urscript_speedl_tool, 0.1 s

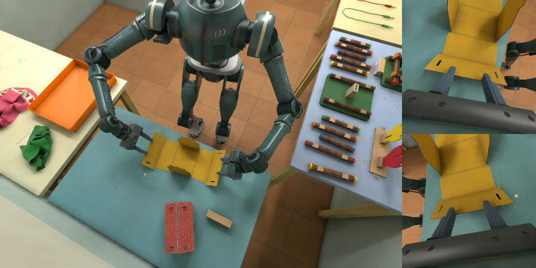R -279 882 337, 56 82 -16, -29 0 -96, 57. L 69 881 235, -56 81 16, 28 1 96, 55. Base. Camera 945, -3 91 41, 100 3 0

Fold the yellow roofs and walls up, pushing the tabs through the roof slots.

speedl(in_tool([-0.025, 0.000, -0.067, 0.00, 0.00, 0.00]), a=5) # right
rq_move(122) # right
speedl(in_tool([-0.029, 0.007, -0.070, 0.00, 0.00, 0.00]), a=5) # left
rq_move(127) # left
set_base([0.000, 0.000, 0.00])
